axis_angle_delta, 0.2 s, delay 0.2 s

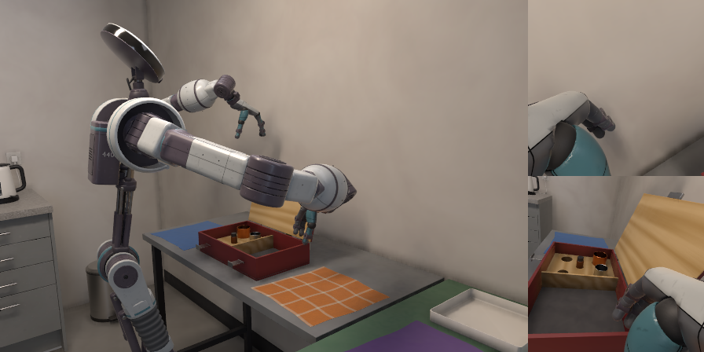R 515 -300 984, -29 17 -94, 27 96 9, 66, tips 21 15 153, 30 101 154, 6 101 154. L 607 276 1308, 1 0 -100, -99 -12 -1, 119, tips 22 14 152, 30 -130 154, 6 -130 154. Base. Camera -338 -1608 1493, 47 87 -18, 88 -48 -3

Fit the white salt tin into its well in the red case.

right position: 8.9 -1.4 -2.3; rotation: 0.20 0.77 -0.60 14.1; gripper: 6.7; thumb: 0.0 0.0 0.0; index: 0.0 0.0 0.0; middle: 0.0 0.0 0.0
left position: 0.1 0.0 -0.1; rotation: -0.03 1.00 -0.01 0.1
base: 0.0 0.0 0.0
